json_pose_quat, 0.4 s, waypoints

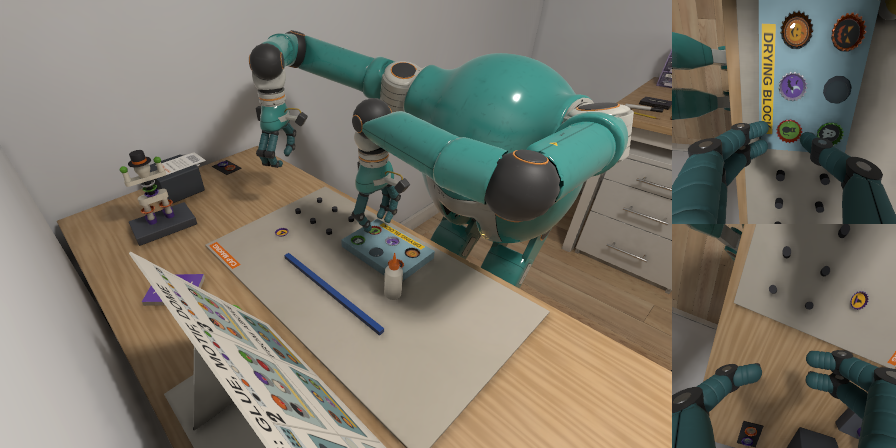R 423 -322 118, 0 0 -100, 90 44 0, 42, tips 0 -30 129, 12 29 130, -12 29 130. L 374 -45 53, -5 0 -100, 100 0 -5, 34, tips 0 26 146, 12 -25 146, -12 -25 147. Base. Camera 880 442 557, -51 -63 -59, -75 66 -5
{"right": {"position": [0.423, -0.322, 0.118], "rotation": [0.002, -0.529, -0.848, 0.002], "gripper": 0.042, "thumb": [0.000, -0.030, 0.129], "index": [0.012, 0.029, 0.130], "middle": [-0.012, 0.029, 0.130]}, "left": {"position": [0.374, -0.045, 0.053], "rotation": [0.019, -0.706, -0.708, 0.017], "gripper": 0.034, "thumb": [0.000, 0.026, 0.146], "index": [0.012, -0.025, 0.146], "middle": [-0.012, -0.025, 0.147]}, "base": [0.000, 0.000, 0.000]}

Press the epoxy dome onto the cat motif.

{"right": {"thumb": [0.000, -0.030, 0.130], "middle": [-0.012, 0.028, 0.130]}, "left": {"position": [0.354, -0.044, 0.047], "rotation": [0.056, -0.704, -0.706, 0.057]}}
